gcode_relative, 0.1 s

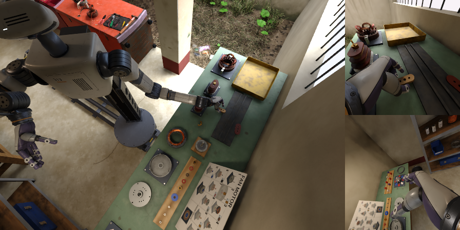R 454 -52 496, 53 73 -43, 66 -67 -33, 96, tips 15 -12 123, 21 106 124, 4 106 125, -13 107 122, -28 104 102. L 135 792 36, 35 46 -82, 79 -61 0, 24, tips 15 -19 124, 15 -74 126, 6 -43 74, -10 -40 66, -21 -39 59. Base. Camera 590 453 1082, -39 -1 -92, 8 100 -5

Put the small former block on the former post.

T2 G91 G1 X0.5 Y0.3 Z-4.0 A0.0 B0.0 C-0.2 S24.7
